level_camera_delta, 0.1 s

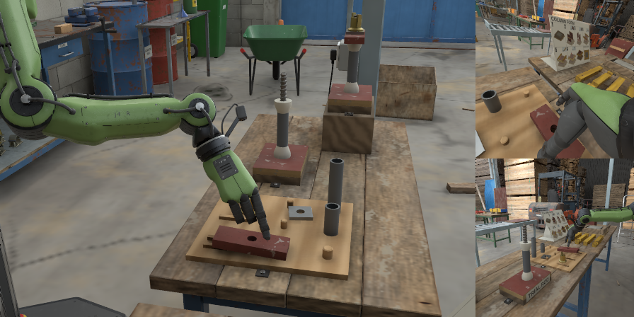R 26 465 843, 30 94 17, 33 7 -94, 64, tips 15 -7 124, 15 100 125, 6 44 74, -10 40 66. Base. Camera 530, -1 38 93, 100 1 0

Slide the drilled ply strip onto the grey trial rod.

R495525496500494500499t500500500i500500500m500500500r500500499 B500500500
